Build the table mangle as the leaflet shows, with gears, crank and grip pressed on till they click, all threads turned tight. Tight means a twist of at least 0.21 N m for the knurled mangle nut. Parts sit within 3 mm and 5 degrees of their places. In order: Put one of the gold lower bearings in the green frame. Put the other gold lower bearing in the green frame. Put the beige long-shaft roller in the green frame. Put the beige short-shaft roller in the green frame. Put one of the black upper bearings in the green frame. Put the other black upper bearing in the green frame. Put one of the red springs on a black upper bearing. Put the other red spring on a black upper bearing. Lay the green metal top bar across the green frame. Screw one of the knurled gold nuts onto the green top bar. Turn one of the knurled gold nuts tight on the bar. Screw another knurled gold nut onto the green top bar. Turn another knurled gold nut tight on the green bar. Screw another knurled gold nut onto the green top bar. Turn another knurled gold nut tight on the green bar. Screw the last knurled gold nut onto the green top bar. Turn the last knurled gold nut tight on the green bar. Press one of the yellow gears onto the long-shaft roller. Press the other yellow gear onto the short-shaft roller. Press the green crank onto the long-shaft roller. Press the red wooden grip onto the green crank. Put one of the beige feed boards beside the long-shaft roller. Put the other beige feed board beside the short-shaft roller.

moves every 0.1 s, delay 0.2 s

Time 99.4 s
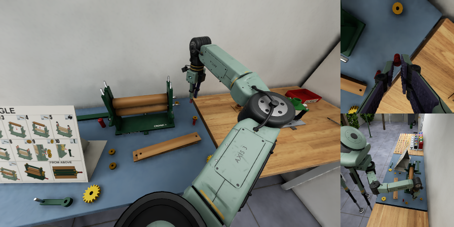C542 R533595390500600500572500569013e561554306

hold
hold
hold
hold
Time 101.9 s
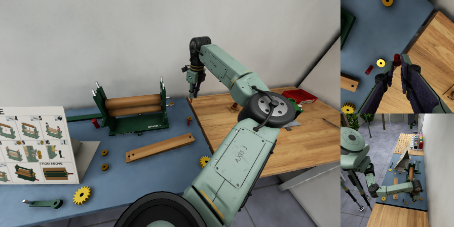C542 R533595390500600500572500569013e561554306

B501530499
B500524500
B500515500
B500507500
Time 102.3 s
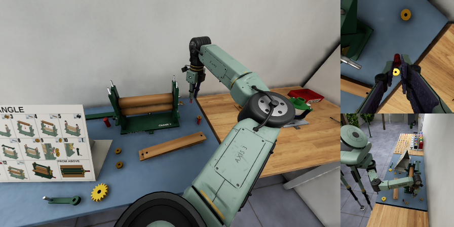C542 R533595390500600501572499569013e562554306

hold
hold
hold
hold
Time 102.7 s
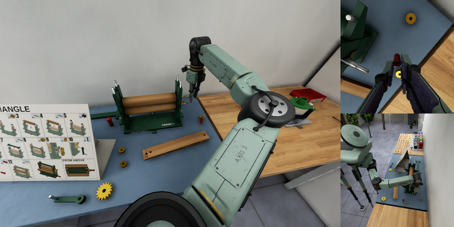C542 R533595390500600500572500569013e561554306

hold
B500498500
B500491500
B500481500
B500475500
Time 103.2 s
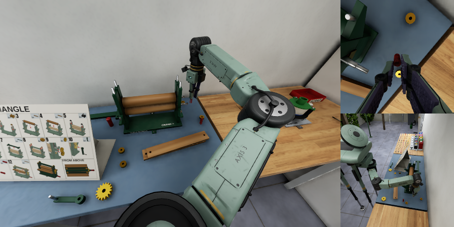C542 R533595390500600501572499569013e562554307

B500474500
B500480500
B500489500
hold
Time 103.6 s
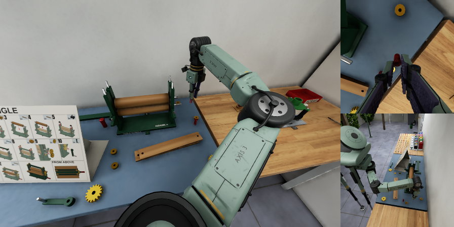C542 R533595390500600500572500569013e562554307

hold
hold
hold
hold
